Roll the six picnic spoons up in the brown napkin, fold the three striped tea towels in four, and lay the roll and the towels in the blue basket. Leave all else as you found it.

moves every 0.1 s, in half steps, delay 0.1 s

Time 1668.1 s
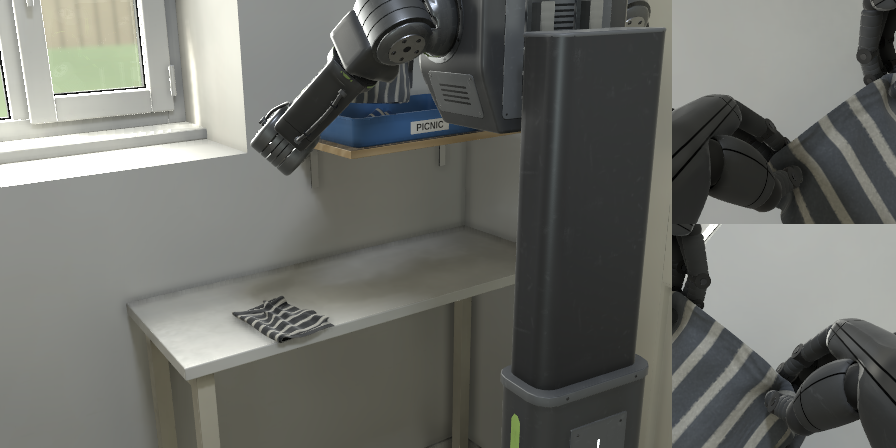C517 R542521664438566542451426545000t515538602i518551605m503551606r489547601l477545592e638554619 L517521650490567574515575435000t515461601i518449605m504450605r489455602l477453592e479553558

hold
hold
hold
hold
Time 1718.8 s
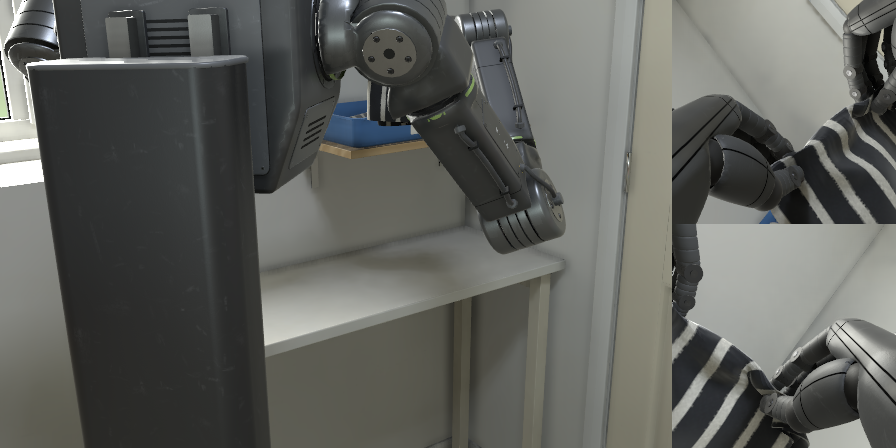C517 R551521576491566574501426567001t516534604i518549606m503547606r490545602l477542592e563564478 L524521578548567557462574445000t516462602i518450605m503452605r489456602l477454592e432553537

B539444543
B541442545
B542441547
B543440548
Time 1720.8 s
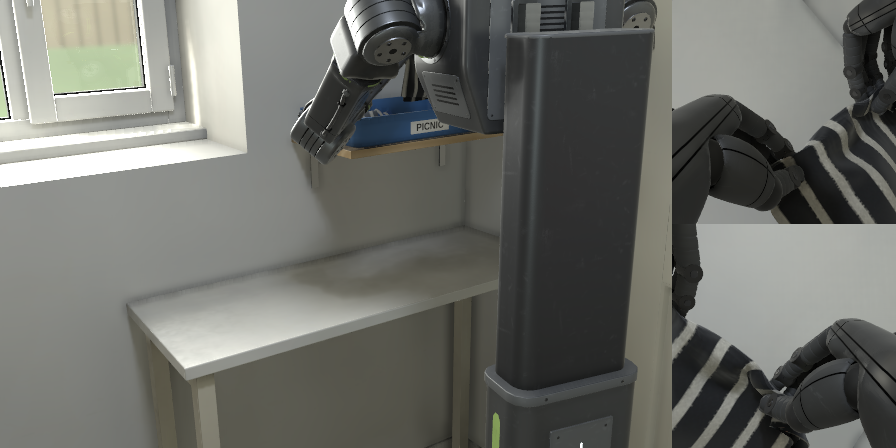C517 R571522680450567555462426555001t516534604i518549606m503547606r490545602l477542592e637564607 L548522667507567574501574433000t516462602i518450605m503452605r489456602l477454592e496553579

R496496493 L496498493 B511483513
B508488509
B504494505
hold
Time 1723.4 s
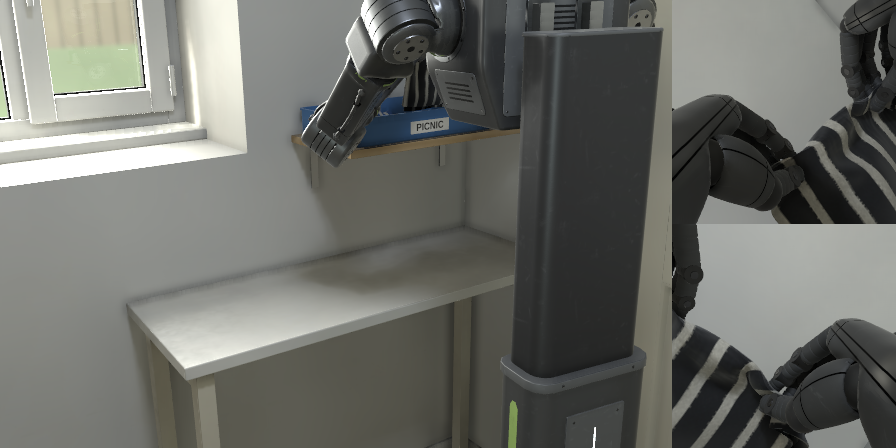C517 R572528687449569551459428556001t516534604i518549606m503547606r490545602l477542592e642566613 L549528672504570571503571430000t516462602i518450605m503452605r489456602l477454592e500555582

R501526504493500496500 L501526504492502500500
R498524510492500494500 L498524510489500500500
R494520514489500491500 L492520515487500501500
R491518520489500491500 L491518520486500500500
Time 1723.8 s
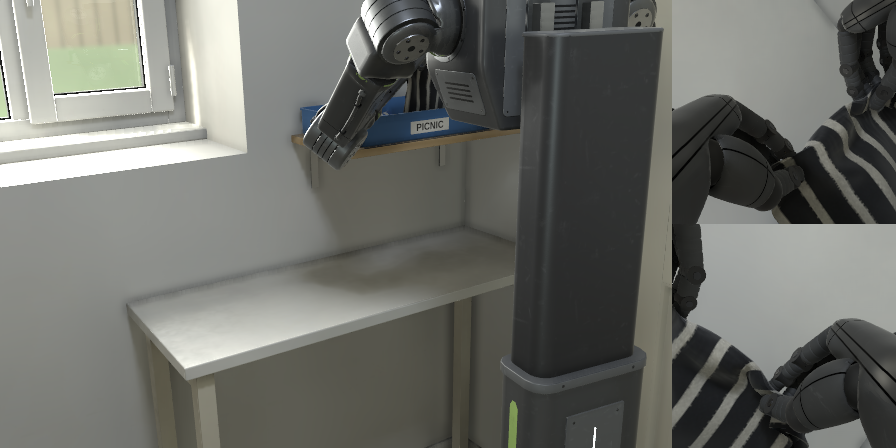C517 R573533688451573549457432559001t516534604i518549606m503547606r490545602l477542592e643567612 L550533673505573568503568427000t516462602i518450605m503452605r489456602l477454592e501556581

R490516521489500491500 L490518521486500500500
R488518522489500491500 L490516521486500500500
R488516519490500493500 L490516521489500500500
R487516521490500493500 L487516521489500500500
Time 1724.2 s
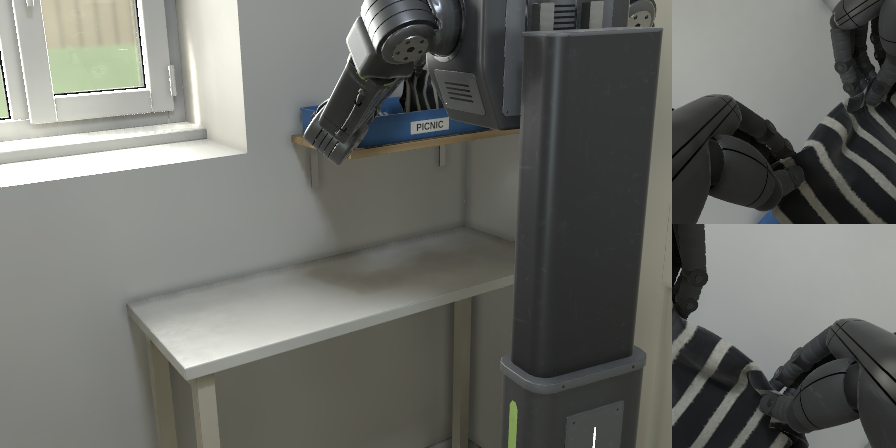C517 R571537692455578543454438564001t516534604i518549606m503547605r490545602l477542592e642564616 L548537677505579561503561421000t516462602i518450605m503452605r489456602l477454592e501554583

R485516519492500494500 L485516519490500498500
R485518519492500494500 L484514521490500498500
R485518519492500494500 L484514521492500500500e494482511
R482518519492500494500 L485514519490500501500
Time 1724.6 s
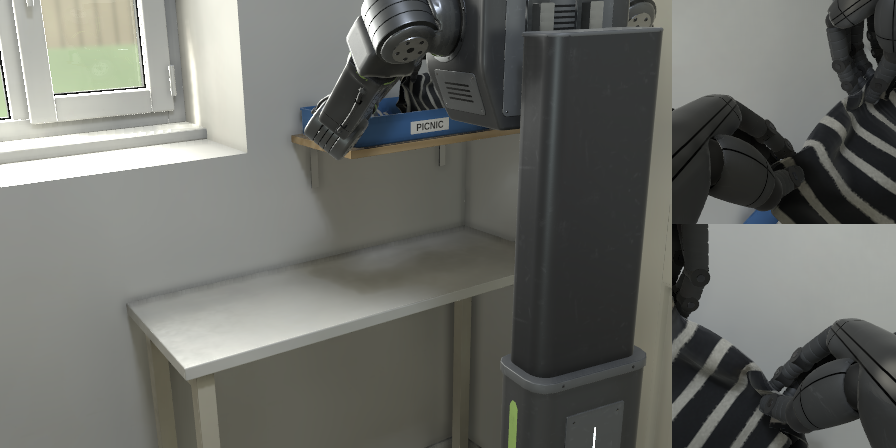C517 R569540696459582539451444567001t516534604i518548606m503547605r490545602l477542592e639563619 L546540681505583556503556417000t516462602i518450605m503452605r489456602l477454592e502552585

R484516521493500496500 L485516519490500501500
R485516519495502494500 L485516519492500500500
R485516519495502494500 L485516519492500500500
R485518519493500493500 L485514519492500500500
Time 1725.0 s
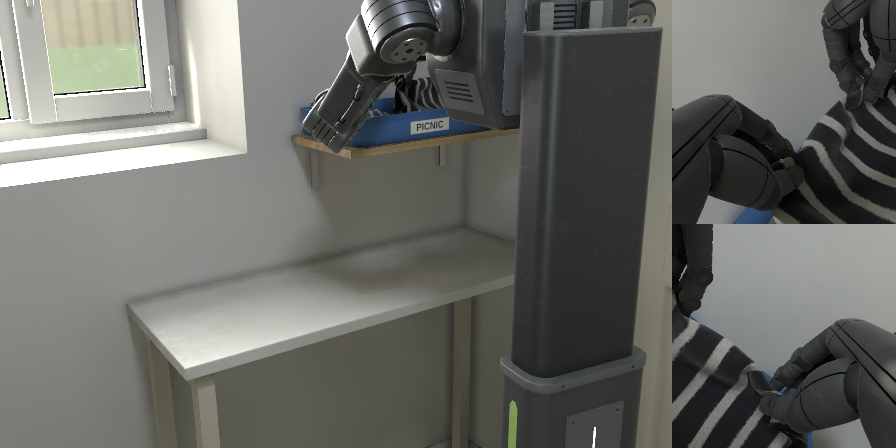C517 R567544700461585535450449569001t516534604i518548606m503547605r490545602l477542592e636561622 L544543685505586551503551414000t516462602i518450605m503452605r489456602l477454592e501549587

R485516519492500494500 L485514519490500498500
R485518519492500494500 L484516521490500498500
R484516521492500494500 L484516521489500500500
R485516519492500494500 L484514518492500500500
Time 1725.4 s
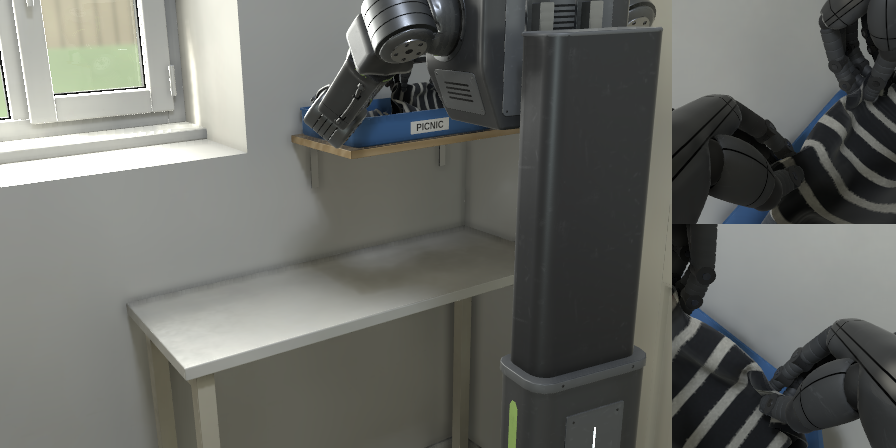C517 R564547703465588531448454572001t516534604i518548606m503547605r490545602l477542592e633559625 L541546689506589546503546411000t516462602i518450605m503452605r489456602l477454592e502547589

R490510512 L488508511494500500500
L494504503
hold
hold
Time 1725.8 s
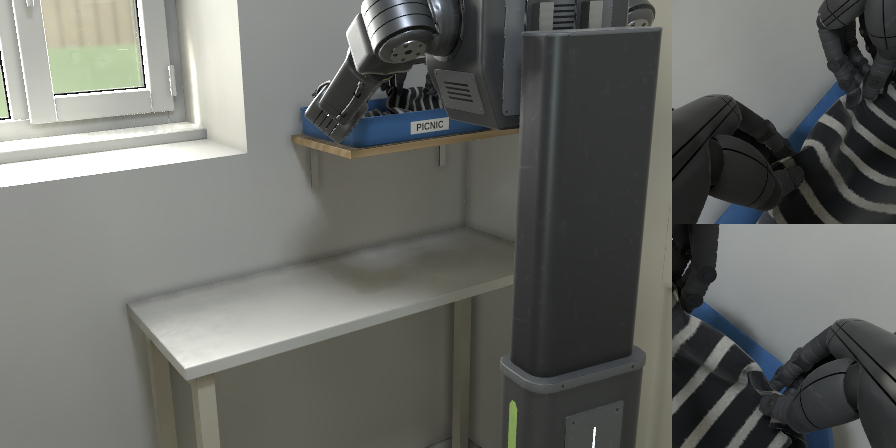C517 R562550706467590527447458574001t516534604i518548606m503547605r490545602l477542592e631557627 L540549692506590542503542409000t516462602i518450605m503452605r489456602l477454592e502545590

hold
hold
R497500500 L497500500
R496504501499500499500 L496502501499500501500
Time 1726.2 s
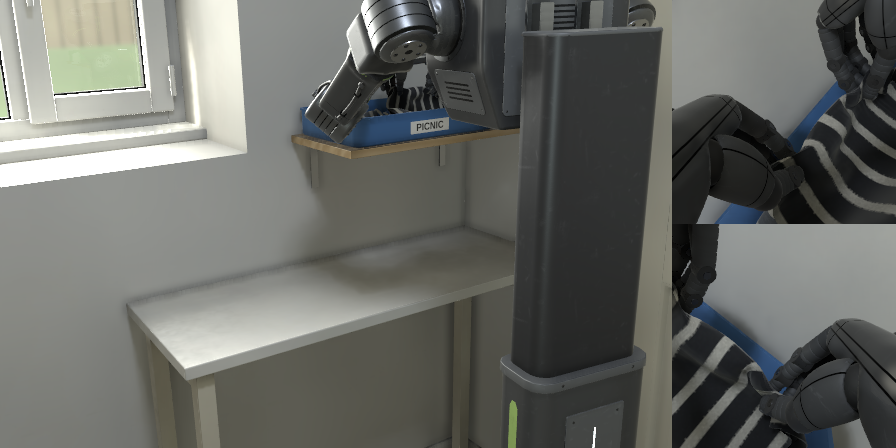C517 R562550706467590528447458573001t516534604i518548606m503547605r490545602l477542592e631557627 L540549692506590542503542409000t516462602i518450605m503452605r489456602l477454592e502545590

R493506504 L493504504496500501500
R493506504497500497500 L494506505
R491506505497500497500 L493506507496500498500
R494508505497500497500 L494506505496500498500
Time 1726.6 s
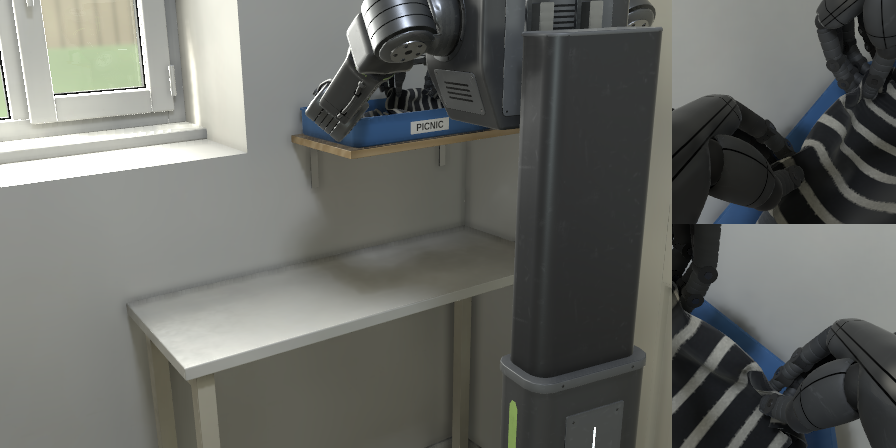C517 R562551707468591527446459574001t516534604i518548606m503547605r490545602l477542592e630557627 L539550693505591541503541409000t516462602i518450605m503452605r489456602l477454592e502544591

R493508507497500497500 L493506504
R494508505497500497500 L493506504496500501500
R491506505497500497500 L494506505496500501500
R493506504497500497500 L493506507496500501500
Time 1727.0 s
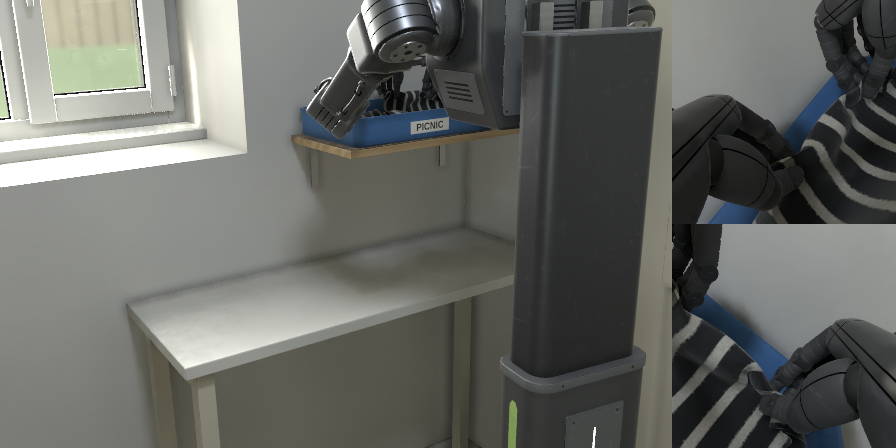C517 R560553709469592525446462575001t516534604i518548606m503547605r490545602l477542592e628556628 L538551695506592538503538408000t516462602i518450605m503452605r489456602l477454592e503543592

R493506507497500497500 L493506507497500500500
R494506505497500497500 L493504507496498498500
R493508507496500498500 L494504505
R493508504496500498500 L493506504494500500500
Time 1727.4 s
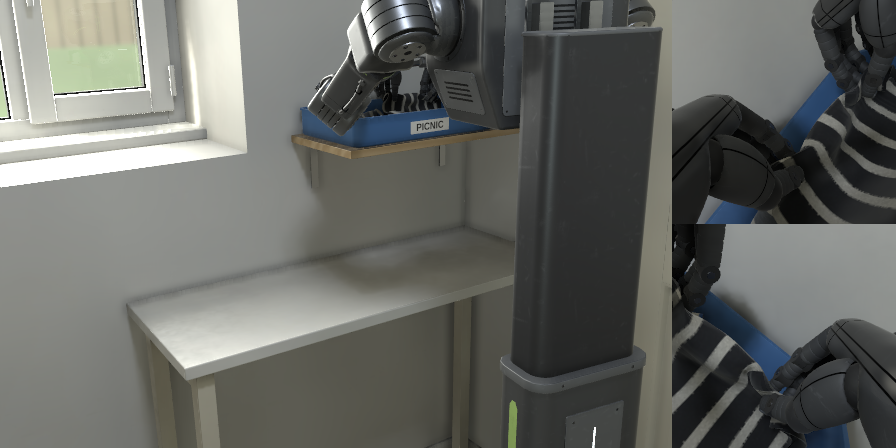C517 R559554711471593523445464575001t516534604i518548606m503547605r490545602l477542592e627554630 L537552696506593536503536407000t516462602i518450605m503452605r489456602l477454592e504542593

R491508505497500497500 L493506504
R493506504497500497500 L491506505496500501500
R493506507497500497500 L493506507496500501500
R494506505497500497500 L494506505
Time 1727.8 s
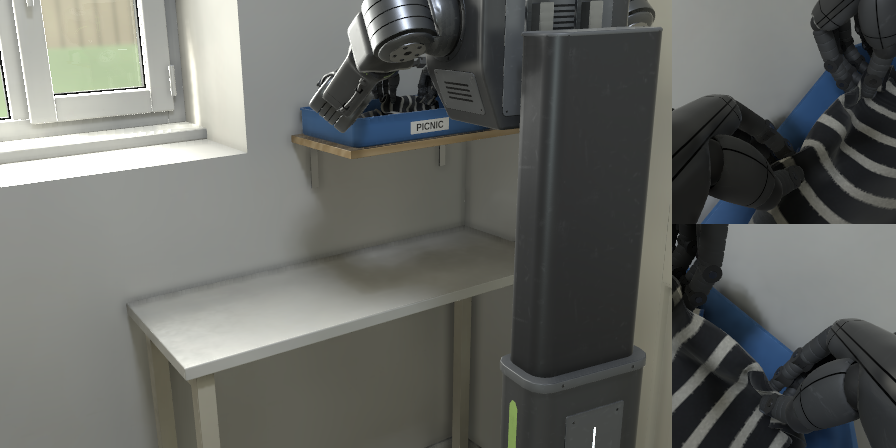C517 R558556712472594521444466576001t516534604i518548606m503547605r490545602l477542592e625553631 L536554698506594533503533406000t516462602i518450605m503452605r489456602l477454592e504541594

R494508505497500497500 L494506505497500500500
R494508505497500497500 L493506504496500498500
R494508505497500497500 L493506504494500500500
R493508504497500497500 L493508504494500500500
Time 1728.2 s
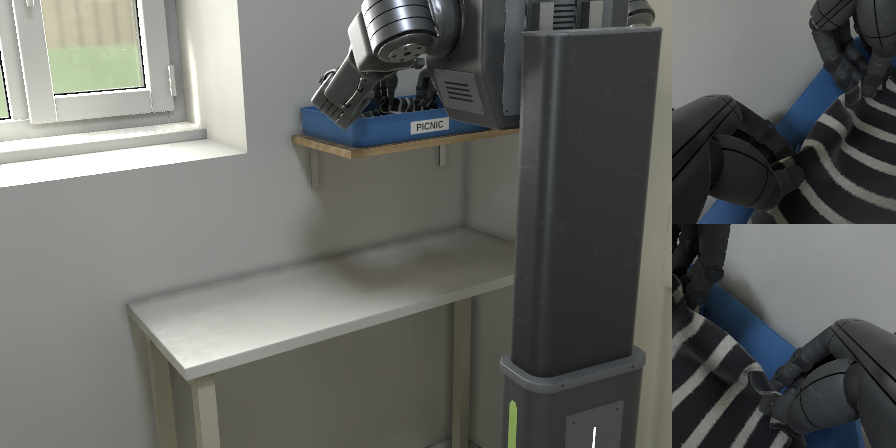C517 R557558713473595519444469577001t516534604i518548606m503547605r490545602l477542592e623552632 L535555699505595531503531405000t516462602i518450605m503452605r489456602l477454592e505539595

R493508504496500496500 L494508505494500500500
R493508504494500497500 L494508505e504484510
R494508505494502497500 L496508504494500500500e501478510
R496510504 L494510503e501480510
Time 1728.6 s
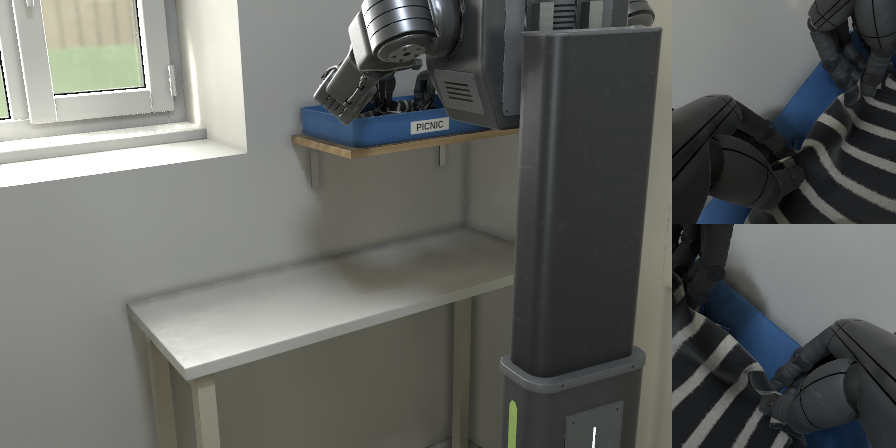C517 R556560715475596517443472577001t516534604i518548606m503547605r490545602l477542592e621550633 L534557701506596528503528404000t516462602i518450605m503452605r489456602l477454592e506537596

R496510504496500496500 L494510503494500500500e504480510
R494510503 L496510501494500500500e507482510
R494510503496500496500 L496510501494500500500e508482512
R494510503496500496500 L494510503494500500500e510482510
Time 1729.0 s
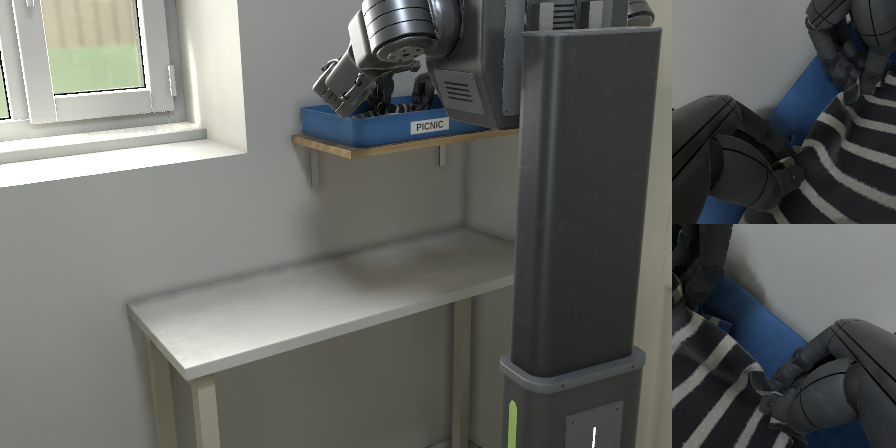C517 R556562716477596514443475578001t516534604i518548606m503547605r490545602l477542592e620549634 L533559702506597525503524403000t516462602i518450605m503452605r489456602l477454592e506534598

R496510501 L494510503494500500500e510482510
R497506500497500497500 L496508501
hold
hold
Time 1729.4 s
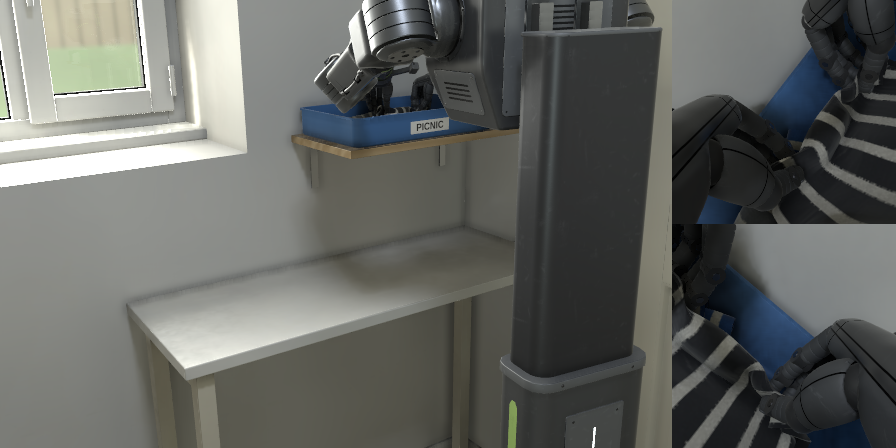C517 R555564717479597512443478579001t516534604i518548606m503547605r490545602l477542592e618548634 L532561703506598521503521402000t516462602i518450605m503452605r489456602l477454592e507532599

R500498497
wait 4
R499496496t497509497i500492497m500497499l500501500 L499496496t499489495i499511496m501505498r500499500l500499500e498488504
R499494496t497501499i500498498m500502499r500504500l499505500 L500494494t498500499i499505498m500501499r500495500l500496500e496486504
Rt496498500i500499499m500501500l500506500 Lt497509502i499500500m500498500r500493500l500495500e494486503
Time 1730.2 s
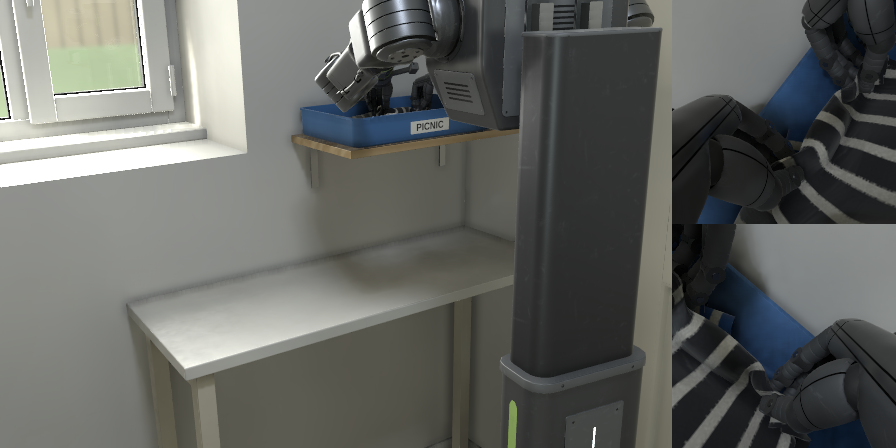C517 R555564717480597511443479579001t516534604i518548606m503547605r490545602l477542592e618548635 L532561703506598521503521402000t516462602i518450605m503452605r489456602l477454592e507531599

R500494497t496491500i500506499m500507500r500508500l500511500 L500494494t496514503i500495500m500494500r500493500l500492500
R500494497t497495500i500503500m501503500r500503500l500506500 Li500497500m500496500r500495500l500495500e497488503
R502494496t498490500i499508500m501507500r500507500l499508500 L500494494t498511501i500494500m500493500r500493500l500493500
R500494494t500497500i500502500m500502500r500502500l501503500 L500494494t500503500i500499500m500498500r500496500l500497500
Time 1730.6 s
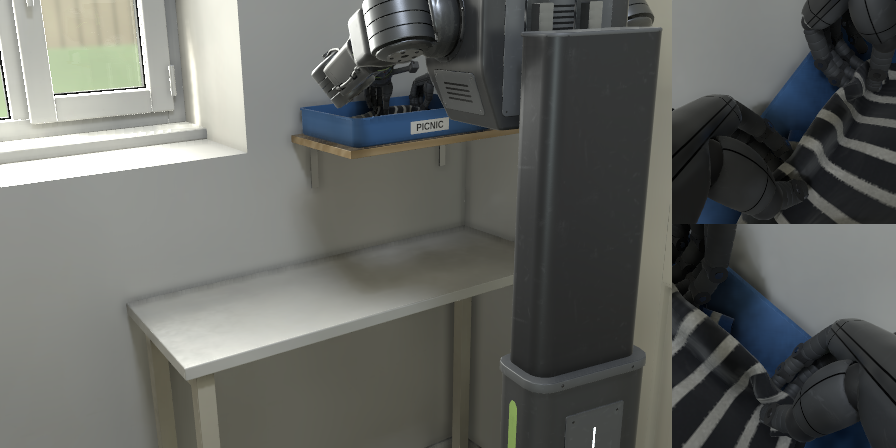C517 R555563717480597511443479579012t513527605i518552605m503552605r490551602l476552592e618547635 L532561703506598521503521402014t513474604i517447605m503447605r489449602l477447592e506530599

R500494494t500494500i500506500m500506500r500507500l500508500 Lt500504500i500495500m500495500r500494500l500494500
R499494496t501499500i500502500m500502500r500503500l501503500 L499494496t500501500i500498500m500498500r500497500l500497500
R499494496t500495500i500506500m500506500r500506500l500506500 L499494496t500504500i500495500m500495500r500495500l500495500
R499494496t500498500i500502500m500502500r500502500l501502500 L500494494t500502500i500498500m500498500r500498500l500498500
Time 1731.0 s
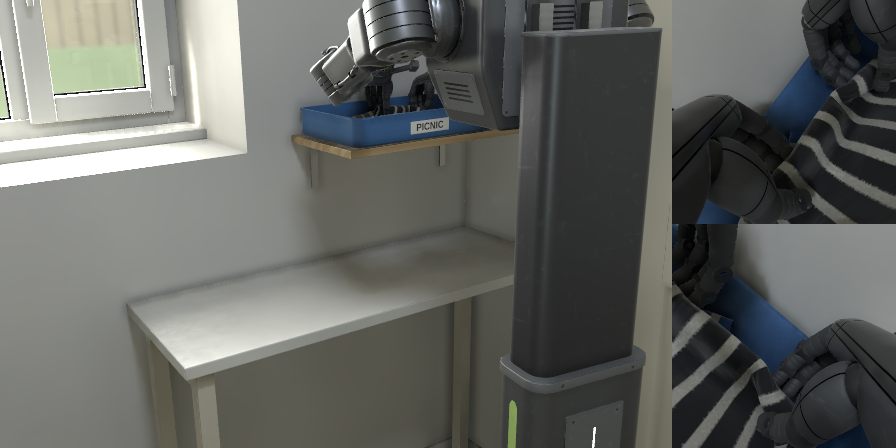C517 R555562717480597512443479579023t512522605i518557605m504557605r490557602l476559592e618548635 L533560703506598521503521402023t512479605i517443605m503443605r489442602l477441592e505529599

Rt500495500i500505500m500505500r500505500l500505500 L500494494t500505500i500495500m500496500r500496500l500495500
R502494496l500504500 Li500497500m500497500
hold
hold
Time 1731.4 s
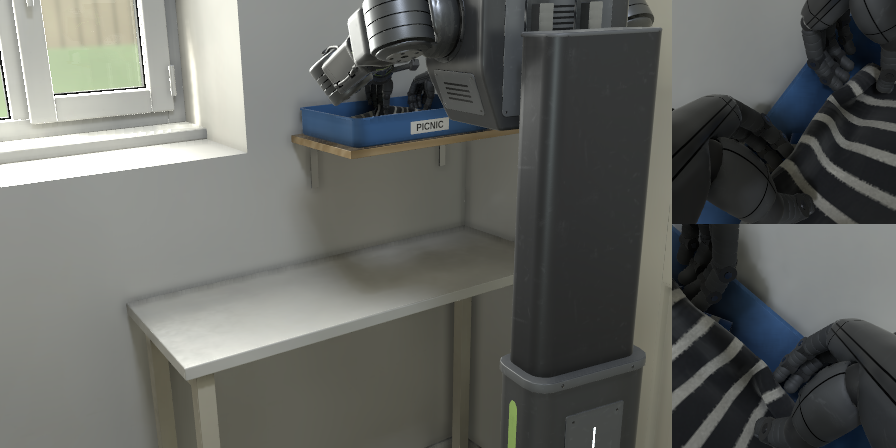C517 R555562717480597512443479579031t512518605i518562605m504562605r490562602l477563592e618547635 L533559703506598521503521402032t512483605i517438605m503439605r489438602l477436592e505529599

hold
R499490496 L499490496
R497480497 L499482496
R497474497 L499476496
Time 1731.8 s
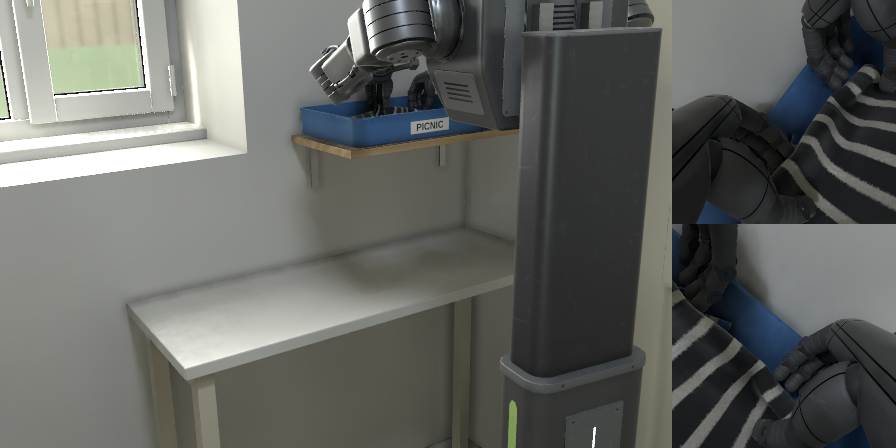C517 R555561717480597511443479579034t512517605i518563605m504562605r490563602l477565592e618547635 L533559703506598521503521402034t512484605i517438605m503437605r489437602l477435592e505529599

R500472497 L499474496
R500472497 L500474494
R500470497 L500476494
R500472494501500501500 L500476492
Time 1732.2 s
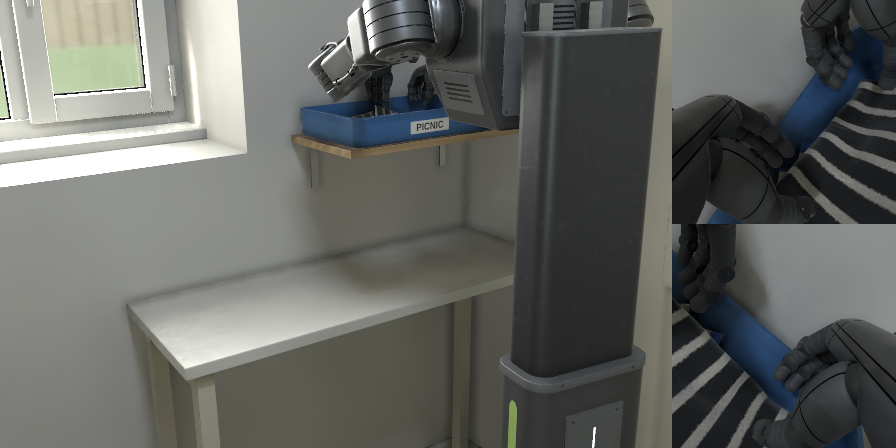C517 R555557717480597511443479579034t512517605i518563605m504562605r490563602l477565592e618546636 L533555703506598521503521402034t512484605i517438605m503437605r489437602l477435592e504527600

R502472490503502503500 L500476489503498500500
R503474486504502504500 L499478484506498500500
R505476485506502503500 L499478482507498499500
R503476483507502504500 L501480480508498500500
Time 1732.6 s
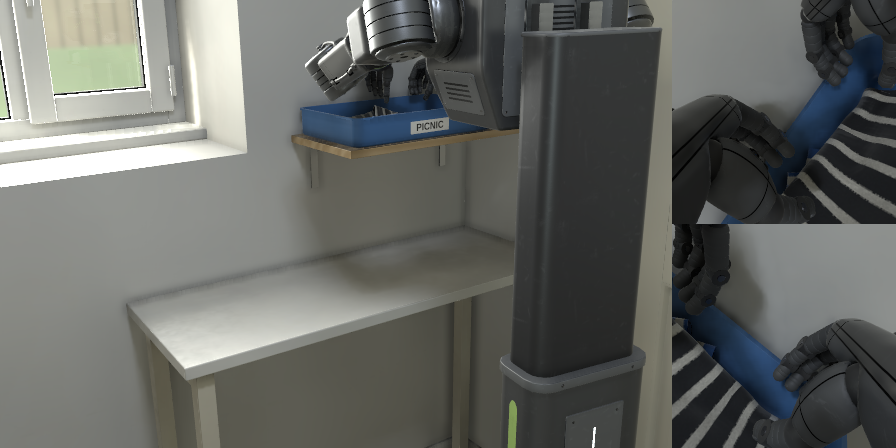C517 R556552716478597513444476579034t512517605i518563605m504562605r490563602l477565592e618545636 L533551701506597523504523403034t512484605i517438605m503437605r489437602l477435592e503527599

R503476483508502503500 L499480479508496500500
R506476483508504503500 L499480479
R506478483507504504500 L501480480507498499500
R506478483507502504500 L501480480507498499500
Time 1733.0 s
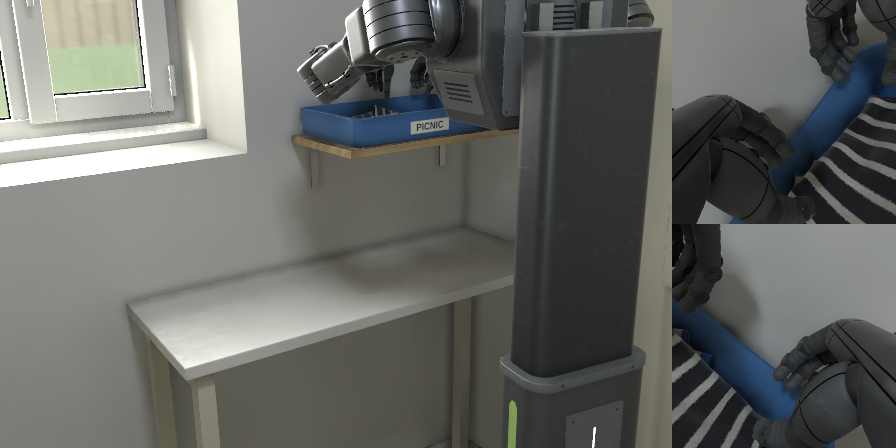C517 R556548714476595518446472579034t512517605i518563605m504562605r490563602l477565592e620547635 L533548699505596527506527404034t512484605i517438605m503437605r489437602l477435592e499528598

R505478482507502504500 L501482480508498500500
R503484486 L499486484
hold
hold
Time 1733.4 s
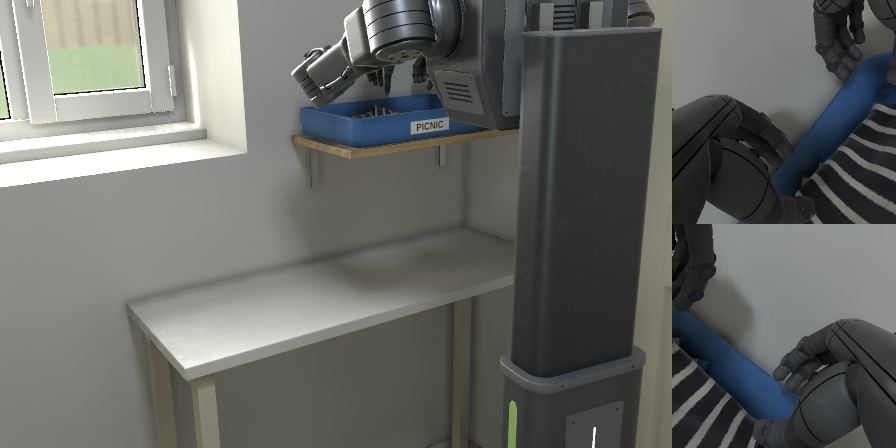C517 R557545712474594522447468579034t512517605i518563605m504562605r490563602l477565592e622549634 L533545696505595531507531405034t512484605i517438605m503437605r489437602l477435592e497530596

hold
B499500500
B491502501
B477506504
B461509506
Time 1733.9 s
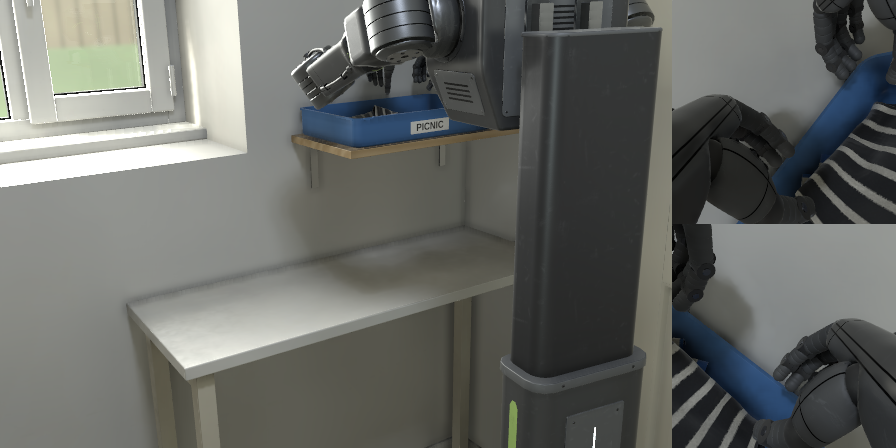C517 R557546712474594521447468579034t512517605i518563605m504563605r490563602l477565592e623549633 L533545696505595531507531405034t512484605i517438605m503437605r489437602l477435592e497530595

B451511507
B447512508
B451512508
B461510506
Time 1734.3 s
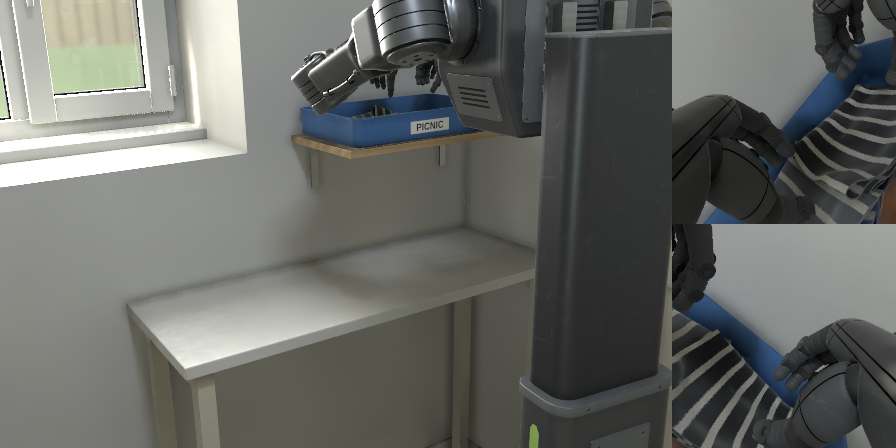C517 R557544690474594521446467577034t512517605i518563605m504563605r490563602l477565592e624549615 L533544674504595532509531405034t512484605i517438605m503437605r489437602l477435592e498530574

B476506503
hold
hold
hold
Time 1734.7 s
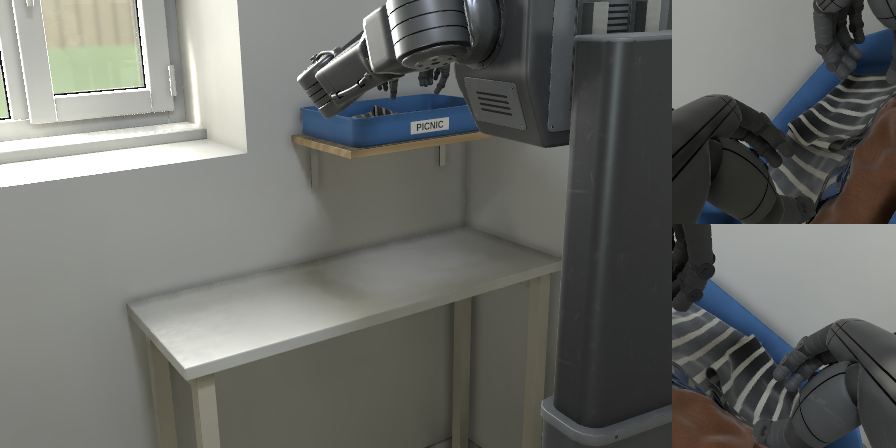C517 R557544678474594521445467577034t512517605i518563605m504563605r490563602l477565592e624548604 L533544661504595532510531406034t512484605i517438605m503437605r489437602l477435592e501530561

hold
hold
hold
hold
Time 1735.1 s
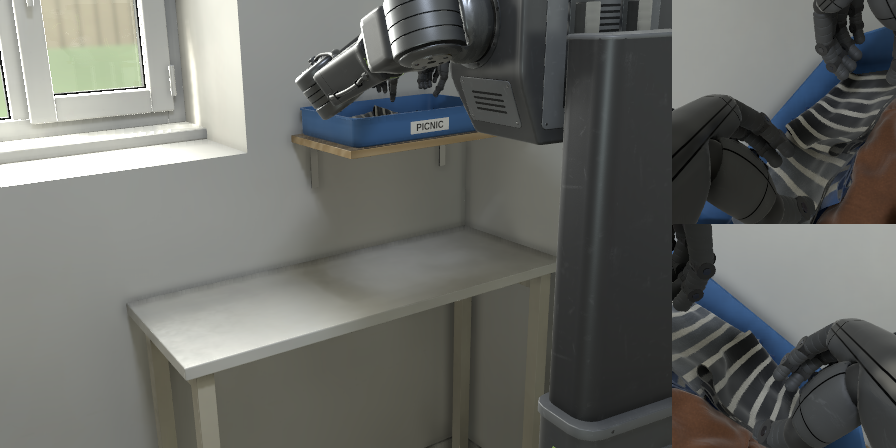C517 R557545680474594521445468577034t512517605i518563605m504563605r490563602l477565592e625549604 L533545664504595531510531405034t512484605i517438605m503437605r489437602l477435592e500530562

hold
hold
hold
hold
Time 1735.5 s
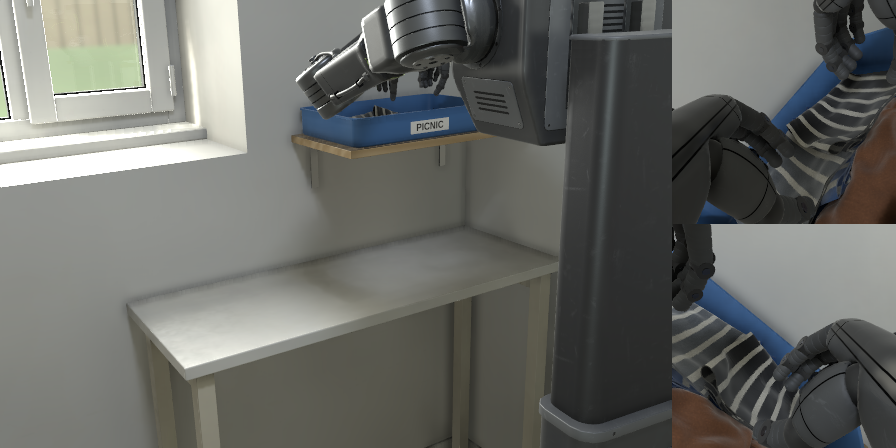C517 R557545680474594521445468577034t512517605i518563605m504563605r490563602l477565592e625549604 L533545663504595531510531405034t512484605i517438605m503437605r489437602l477435592e500530562

hold
R508492479506500503500t500499500i500501500m500501500r500501500l500501500 L503492477506500500500t500501500i500499500m500499500r500499500l500499500
R516488468510502507500t500498500i500502500m500502500r500502500l500502500 L505488465513498502500t500502500i500498500m500498500r500497500l500498500
R522486457514502509500t500494500i500505500m500505500r500506500l500505500 L507486452517498500500t501505500i500494500m500495500r500494500l500495500
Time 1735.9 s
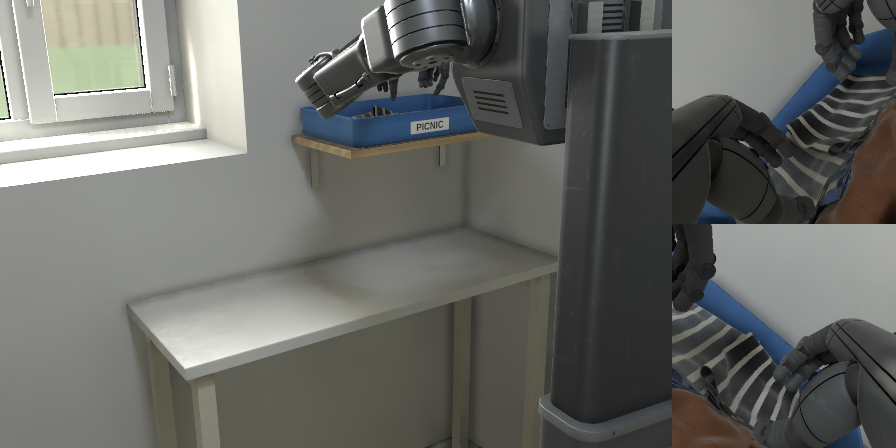C517 R558545679473594521445467577034t512516605i518563605m504563605r490563602l477565592e625549604 L534545663504595532510532406034t512484605i517437605m503437605r489437602l477435592e500530561

R524484455514504509500t500498500i500502500m500502500r500502500l500502500 L509484448518498502500t501502500i500498500m500498500r500498500l500498500
R524482453514502509500t500493500i500506500m500506500r500506500l500506500 L509484448518498502500t500506500i500494500m500494500r500494500l501496500
R524484455514502509500t500498500i500502500m500502500r500501500l500502500 L507486449518498502500t500502500i500498500m500498500r500498500l500498500
R523486454514502509500t500493500i500507500m500507500r500507500l501506500 L508488451518498502500t500507500i500493500m500493500r500493500l500493499
